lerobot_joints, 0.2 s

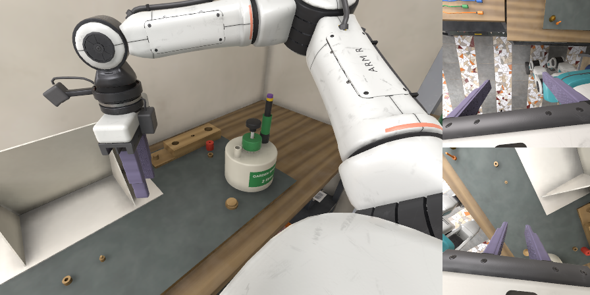R joints 128 43 -119 103 115 -84 9, 445 -221 195, 0 -1 -100, 67 -74 1, 43. L joints 20 121 26 117 -39 112 -140, 230 340 371, 0 0 -100, 0 -100 0, 128. Torso joints 377. Base. Head -51 35. Camera 125 -69 504, 51 -64 -57, -78 -62 0
{"right_j1.pos": 127.6, "right_j2.pos": 43.4, "right_j3.pos": -118.8, "right_j4.pos": 103.0, "right_j5.pos": 115.3, "right_j6.pos": -83.7, "right_j7.pos": 9.2, "right_grip.pos": 34, "left_j1.pos": 19.6, "left_j2.pos": 120.6, "left_j3.pos": 26.3, "left_j4.pos": 116.8, "left_j5.pos": -38.6, "left_j6.pos": 111.9, "left_j7.pos": -140.5, "left_grip.pos": 100, "t1.pos": 377.4, "forward.pos": 0.0, "left.pos": 0.0, "turn_left.pos": 0.0, "pan.pos": -51.5, "tilt.pos": 35.0}

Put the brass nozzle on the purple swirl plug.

{"right_j1.pos": 124.3, "right_j2.pos": 35.7, "right_j3.pos": -117.5, "right_j4.pos": 102.5, "right_j5.pos": 115.4, "right_j6.pos": -79.0, "right_j7.pos": 7.7, "right_grip.pos": 34, "left_j1.pos": 19.6, "left_j2.pos": 120.5, "left_j3.pos": 26.3, "left_j4.pos": 116.8, "left_j5.pos": -38.7, "left_j6.pos": 111.9, "left_j7.pos": -140.4, "left_grip.pos": 100, "t1.pos": 377.5, "forward.pos": 0.0, "left.pos": 0.0, "turn_left.pos": 0.0, "pan.pos": -51.5, "tilt.pos": 35.0}
